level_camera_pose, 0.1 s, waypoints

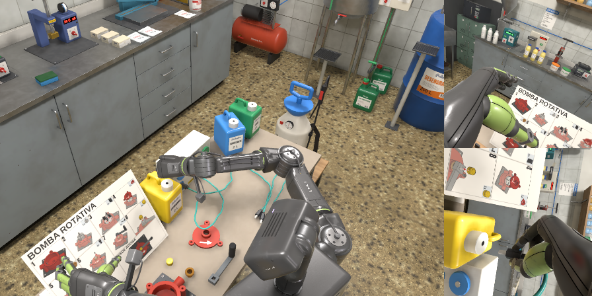R -158 934 926, -20 63 75, -97 -3 -23, 4, tips 12 32 125, 16 57 126, 6 45 63, -10 43 56, -21 42 51. L -271 775 463, -25 52 82, 97 18 19, 96, tips 15 12 123, 21 -106 124, 4 -106 125, -13 -107 122, -28 -104 102. Base. Camera 1180, 3 66 75, 100 -4 0
R460733482480563575403497477004t500500500i500500500m500500500r500500500l500500500 L432694366475552582597518519096t500500500i500500500m500500500r500500500l500500500 B500500500

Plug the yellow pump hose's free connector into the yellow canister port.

R460734481480562576403500475000t505522492i503479492l501499501 L433694366475552582597518519096 B500500499
